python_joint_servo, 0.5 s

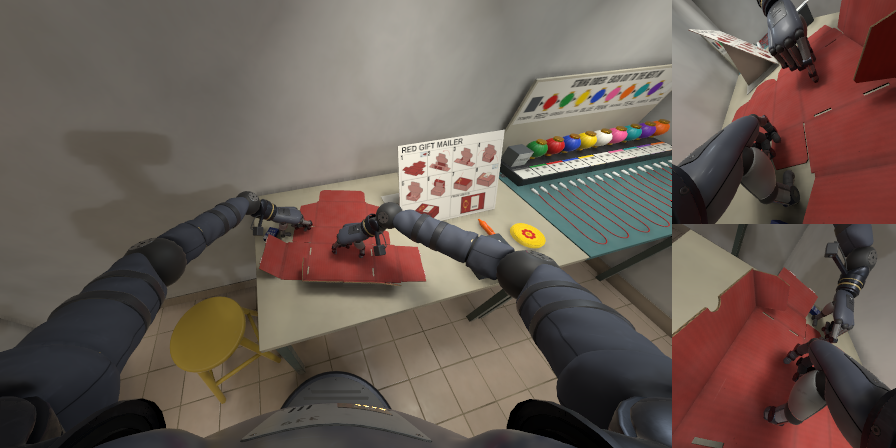R joints 54 26 -77 74 86 -49 -46, 537 -39 797, 1 0 -100, 16 99 0, 49, tips 15 3 124, 16 90 125, 6 44 73, -10 41 64, -21 40 58. L joints 58 23 -75 39 119 -53 -84, 632 143 781, 4 -13 -99, -24 96 -14, 29, tips 16 -16 107, 16 -78 108, 6 -43 74, -10 -40 66, -22 -39 60. Torso joints 735. Base. Head 0 50. Camera 120 1 1443, 65 0 -76, 0 -100 0
right.servo_j([0.950, 0.462, -1.342, 1.297, 1.509, -0.850, -0.801])
right.gripper.move(0.049)
right.move_thumb(0.015, 0.003, 0.124)
right.move_index(0.016, 0.090, 0.125)
right.move_middle(0.006, 0.044, 0.073)
right.move_ring(-0.010, 0.041, 0.064)
right.move_little(-0.021, 0.040, 0.058)
left.servo_j([1.015, 0.398, -1.312, 0.685, 2.074, -0.932, -1.474])
left.gripper.move(0.029)
left.move_thumb(0.016, -0.016, 0.107)
left.move_index(0.016, -0.078, 0.108)
left.move_middle(0.006, -0.043, 0.074)
left.move_ring(-0.010, -0.040, 0.066)
left.move_little(-0.022, -0.039, 0.060)
torso.move(0.735)
base.move(0.000, 0.000, 0.000)
head.move(0.002, 0.874)

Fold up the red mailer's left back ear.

right.servo_j([0.923, 0.439, -1.342, 1.234, 1.523, -0.835, -0.850])
right.gripper.move(0.050)
right.move_thumb(0.015, 0.002, 0.125)
right.move_index(0.015, 0.091, 0.125)
right.move_middle(0.006, 0.044, 0.072)
right.move_ring(-0.010, 0.041, 0.065)
left.servo_j([1.019, 0.350, -1.308, 0.633, 2.068, -0.935, -1.477])
left.gripper.move(0.030)
left.move_thumb(0.015, -0.015, 0.107)
left.move_index(0.016, -0.078, 0.107)
left.move_ring(-0.010, -0.040, 0.065)
left.move_little(-0.021, -0.039, 0.060)
torso.move(0.734)
head.move(0.003, 0.872)
